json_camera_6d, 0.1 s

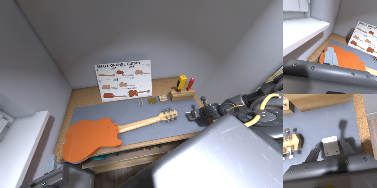R 369 139 821, -13 21 97, 97 -18 17, 66. L -365 267 468, -45 -47 76, 88 -35 31, 0. Base. Camera 749, 0 -66 -75
{"right": {"position": [0.369, 0.139, 0.821], "rotation": [-0.213, -0.960, 0.182, 0.969, -0.183, 0.168], "gripper": 0.066}, "left": {"position": [-0.365, 0.267, 0.468], "rotation": [-0.120, -0.812, -0.571, 0.885, -0.349, 0.310], "gripper": 0.000}, "base": [0.000, 0.000, 0.000]}

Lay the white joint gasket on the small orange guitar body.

{"right": {"position": [0.368, 0.146, 0.829], "rotation": [-0.213, -0.960, 0.182, 0.969, -0.183, 0.168], "gripper": 0.066}, "left": {"position": [-0.365, 0.267, 0.468], "rotation": [-0.120, -0.812, -0.571, 0.885, -0.349, 0.310], "gripper": 0.000}, "base": [0.000, 0.000, 0.000]}
